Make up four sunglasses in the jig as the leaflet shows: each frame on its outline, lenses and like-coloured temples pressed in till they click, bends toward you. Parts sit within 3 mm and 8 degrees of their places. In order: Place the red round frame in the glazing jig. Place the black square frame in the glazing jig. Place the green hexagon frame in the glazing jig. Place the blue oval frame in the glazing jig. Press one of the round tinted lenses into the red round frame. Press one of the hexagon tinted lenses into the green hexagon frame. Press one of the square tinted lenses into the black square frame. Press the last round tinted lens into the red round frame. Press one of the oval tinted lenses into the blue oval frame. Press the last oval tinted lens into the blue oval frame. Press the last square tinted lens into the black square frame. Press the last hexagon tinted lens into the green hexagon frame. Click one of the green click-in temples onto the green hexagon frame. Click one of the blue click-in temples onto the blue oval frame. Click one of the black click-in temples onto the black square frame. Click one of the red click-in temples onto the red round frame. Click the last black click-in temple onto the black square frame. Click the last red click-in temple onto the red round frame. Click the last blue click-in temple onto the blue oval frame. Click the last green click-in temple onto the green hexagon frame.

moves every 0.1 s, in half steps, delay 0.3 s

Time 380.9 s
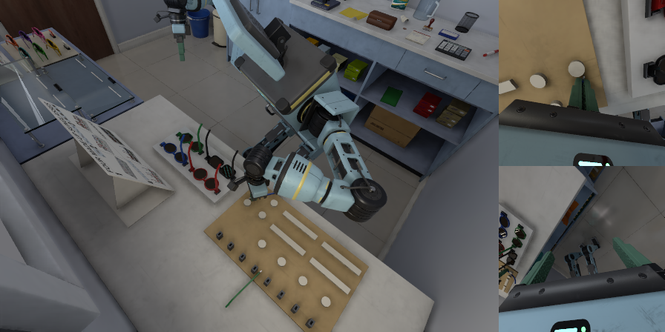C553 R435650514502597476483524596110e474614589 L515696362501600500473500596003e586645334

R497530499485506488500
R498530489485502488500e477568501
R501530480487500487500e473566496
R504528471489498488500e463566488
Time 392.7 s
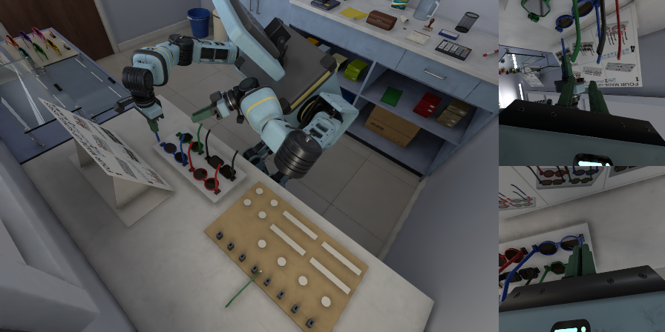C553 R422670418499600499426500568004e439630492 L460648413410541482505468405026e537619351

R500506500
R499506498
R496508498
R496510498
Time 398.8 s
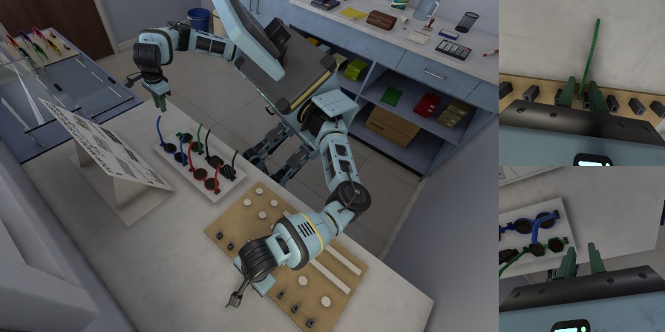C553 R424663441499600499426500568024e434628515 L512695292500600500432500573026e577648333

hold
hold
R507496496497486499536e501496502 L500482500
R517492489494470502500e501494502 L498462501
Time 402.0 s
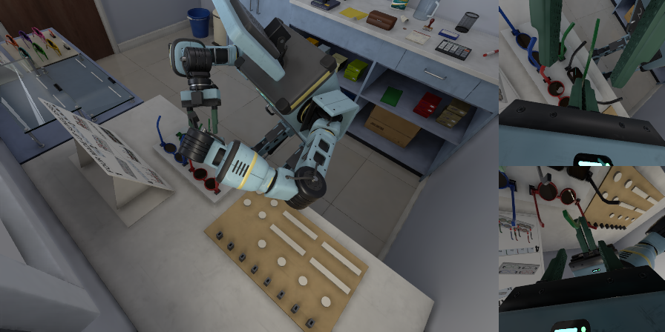C553 R474640386511572432598483498060e441634488 L477657388506577564599488505003e545642340

R498502501500500500500
R500500500
hold
hold
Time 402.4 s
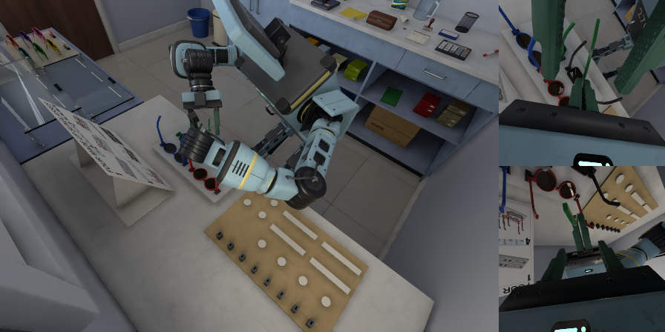C553 R475639385512570430599488505060e441635486 L477657388506577564599488505003e545642340

hold
R502514506499500498466
R506526513
R507534517497500499500
R507534517
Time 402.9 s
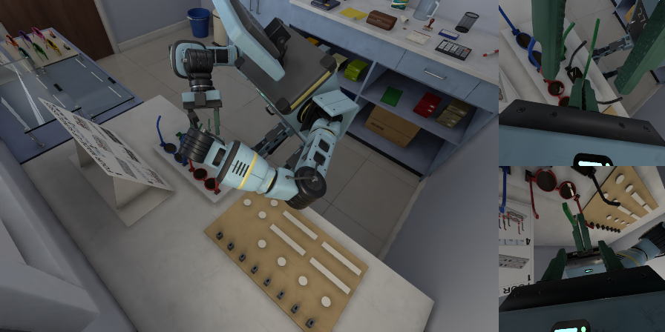C553 R475639385512571430599488505060e441634486 L477657387506577564599488505003e545642340

R506532516
R503526512
R502522511
R501518509
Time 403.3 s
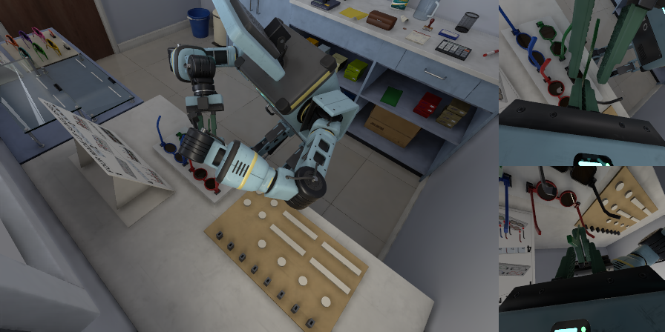C553 R476645387512570429599488505026e439639490 L477657387506577564599488505003e545642340

R502510506
hold
R500500500
R500500500500500500474
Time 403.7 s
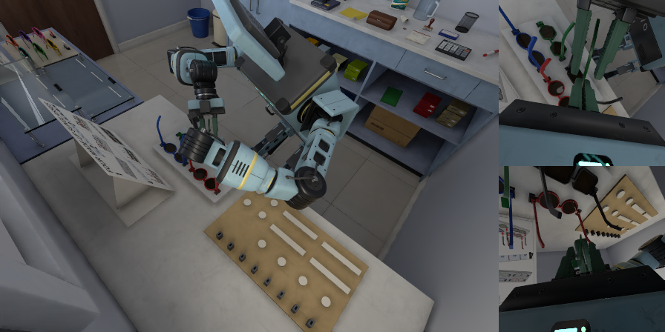C553 R477651390512570429599488505026e437642492 L477657387506577564599488505003e545642340

hold
hold
hold
hold
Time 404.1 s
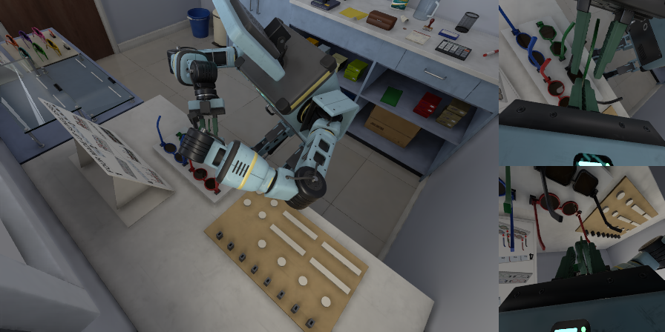C553 R477651391512570429599488505023e437643492 L477657387506577564599488505003e545642340

hold
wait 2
L498500501500500500523
hold
hold
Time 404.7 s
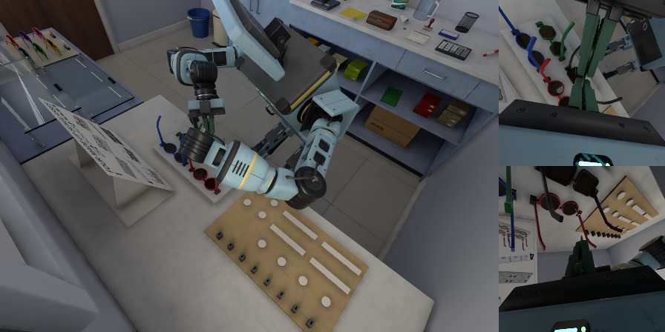C553 R477651391512570429599488505004e437643492 L477657388506577564599488505003e545642340

hold
hold
hold
L501494494
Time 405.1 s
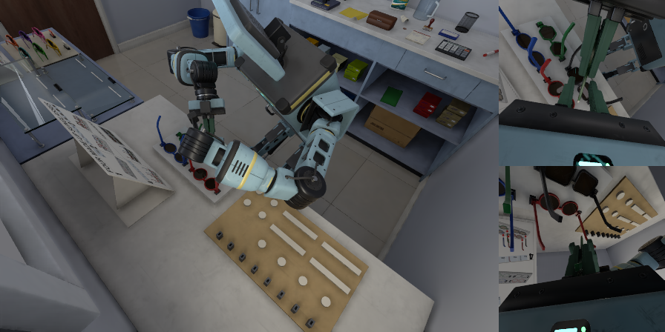C553 R477651391512570429599488505004e437643492 L477657388506577564599488505026e545642341

L498484487
R496500508502502499500 L497472478
R490498521503504498500e493490519 L498462468
R473502539512510497500 L499462469
R446514556526518492500 L498472479
R426522566534524489500 L498484489
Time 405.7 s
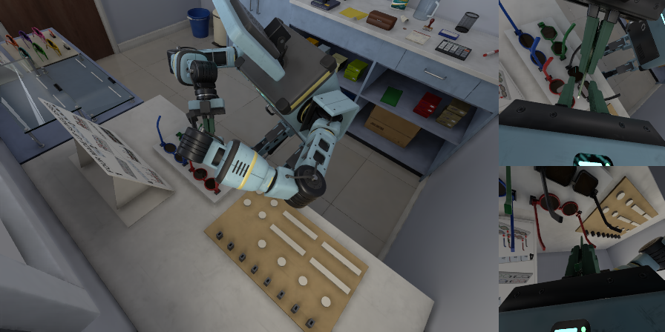C553 R477651391512570430599488505004e437643493 L477654385506577564599488505026e545640341

R418526572537528487500
R420528575538528489500
R422528578538528489500e492486539
R427528585542534491500e495480532
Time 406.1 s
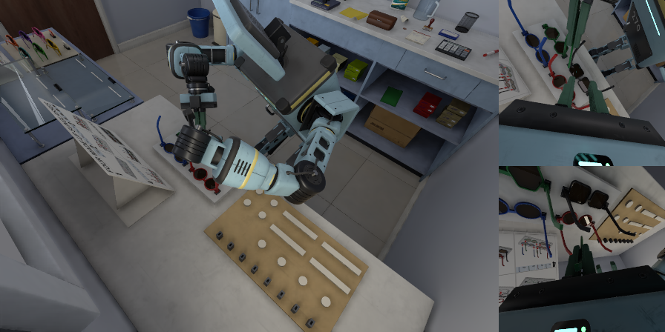C553 R469653400509578438598483493004e434640500 L476648380506577564599488505026e543637342

R434530592548544497500e499476524 Le503498498
R445532590550546500500e501476519
R455528581546542500500e504468514 L502498499e504494499
R470530559534530501500e503476512
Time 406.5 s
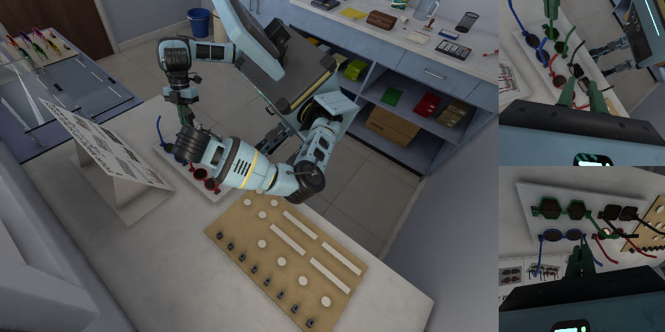C553 R449660420505594465591481462004e433638509 L476648380506577564599488505026e543637342

R484528530516514502500e501490512
R495522511
hold
R500502500
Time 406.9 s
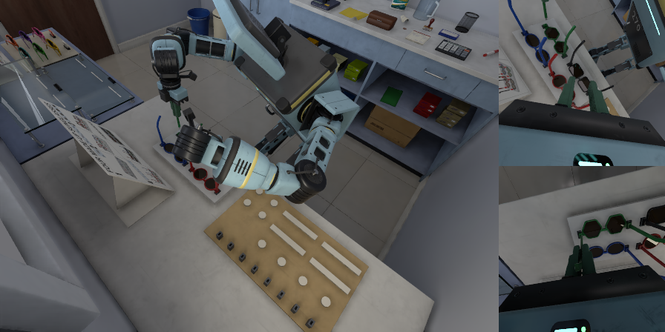C553 R439667437499600496575498434004e433632513 L476648380506577564599488505026e544636342

hold
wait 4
R491500487
R483500475
R481500467
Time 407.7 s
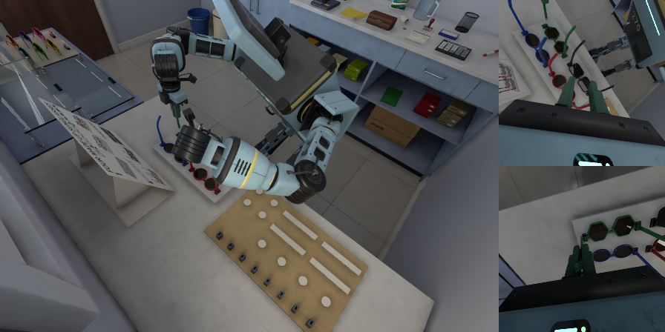C553 R439670438499600498574499432004e433633514 L476648380506577564599488505026e544637342

R479502466
R483508475
R491516487
R497518495
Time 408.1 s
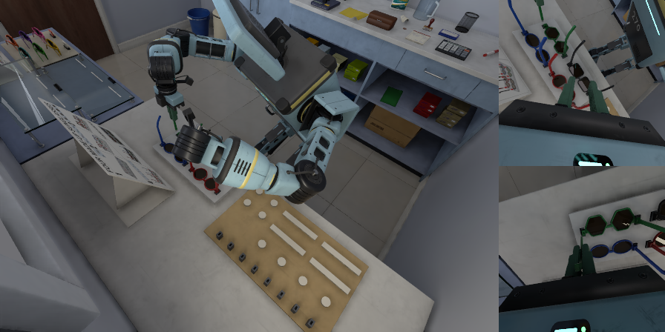C553 R436669434499600498574499432004e433633510 L476648380506577564599488505026e544637342

R499516498
R500510500
hold
hold
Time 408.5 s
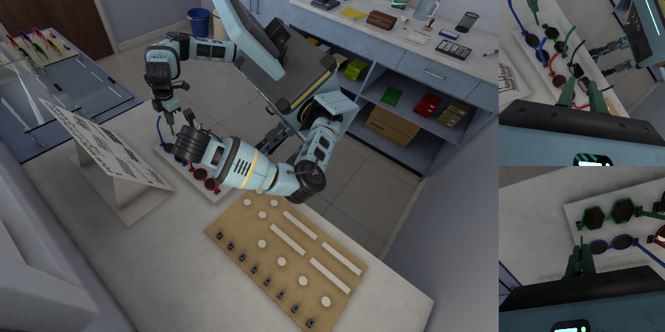C553 R433672430499600498574499433004e434634506 L476648380506577564599488505026e544637342

R498508501
R498514501
hold
hold
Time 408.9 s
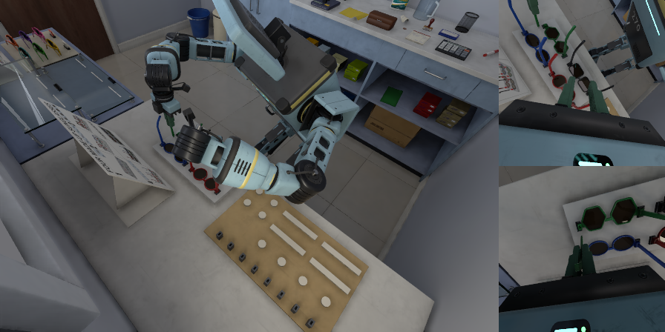C553 R433674430499600498574499433004e434635506 L476648380506577564599488505026e544637342

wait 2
R502508499
R502514499
hold
R499516498
hold
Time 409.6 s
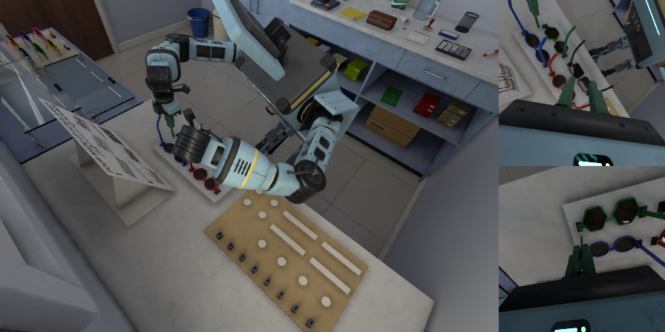C553 R433675430498600498574500432004e433636507 L476648380506577564599488505026e544637342

hold
R500500500
R501486502e502486499
R507476507502500499500
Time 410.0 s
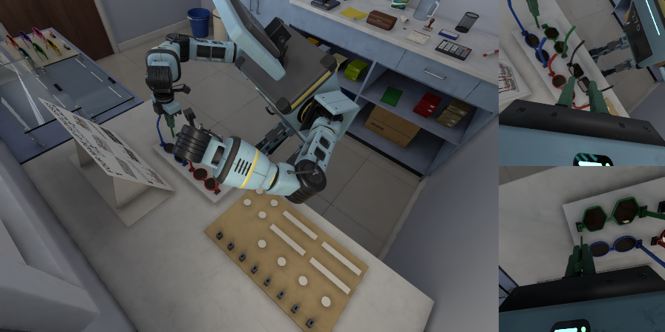C553 R433675430498600498574500432004e433636506 L477648380506577564599488505026e544637342

R516474513503500498500
R521484517503498498500
R519494518503498498500
R512502511
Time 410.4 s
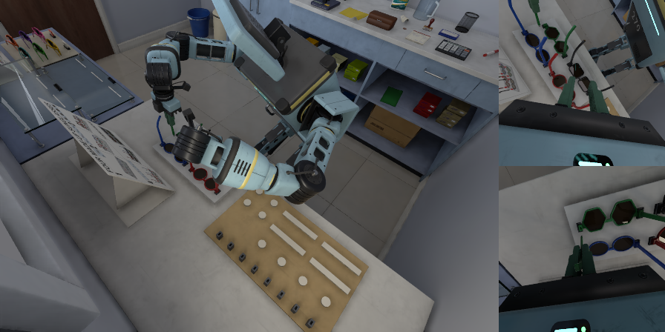C553 R434673431499600498574500432004e434634507 L476648380506577564599488505026e544637342

R505504504
R500508500
R500512500
R500514500
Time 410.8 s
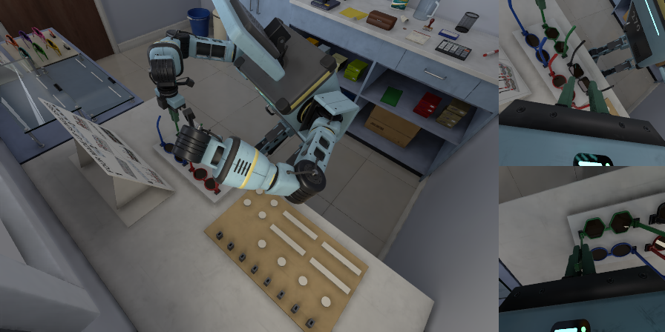C553 R438671434500600500574500433004e433633509 L476648380506577564599488505026e544637342

R500516500
R500518500
R500518500
R500524500
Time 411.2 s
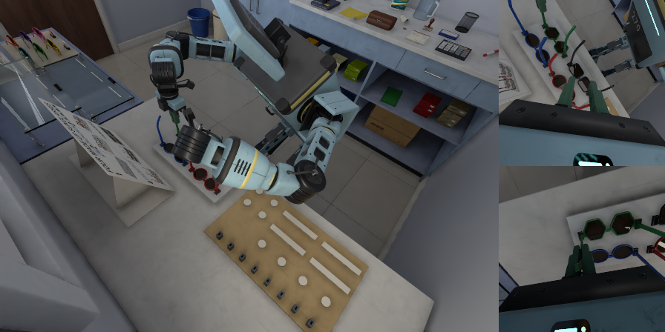C553 R438673434500600501574500433004e433635509 L476648380506577564599488505026e544637342

R500526500
hold
R499528498
hold
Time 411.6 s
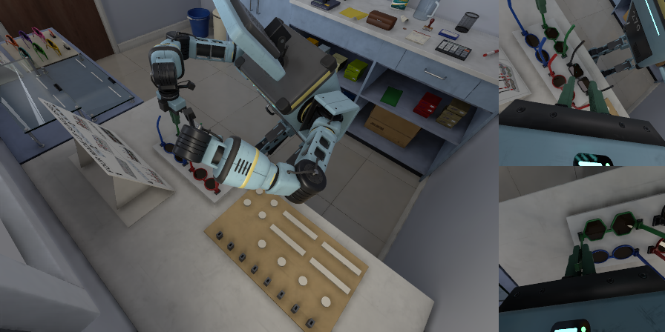C553 R438674434500600500574500433004e433635509 L477647380506577564599488505026e544637342

hold
R500514500 L509490506
R500504500501500497520 L524476515
R500502500 L544460526
R504502502e499492503 L556450533
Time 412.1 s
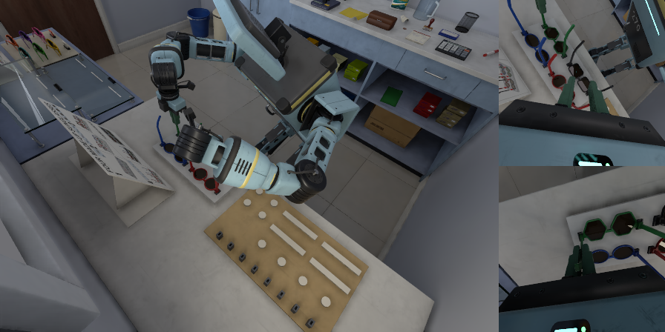C553 R438674434500600500574500433004e433636509 L477647380506577564599488505026e544637342

R516496516 L547460527e529484493
R528490532 L530476516e521486496
R539476555 L513488508
R541462576
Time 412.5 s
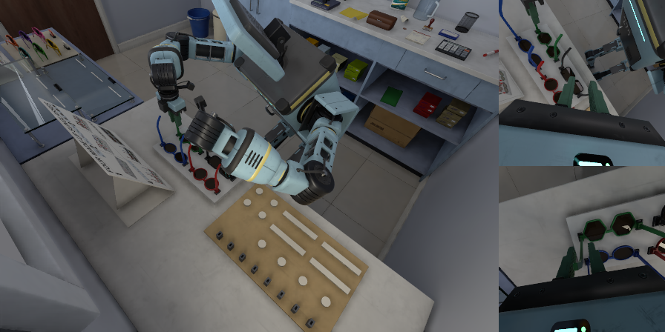C553 R438674434501600500574499433024e433635509 L484641384506577564599488505026e549634340

R515442579e506458570
R484426573502500499500e513448566
R467422563
R463428553
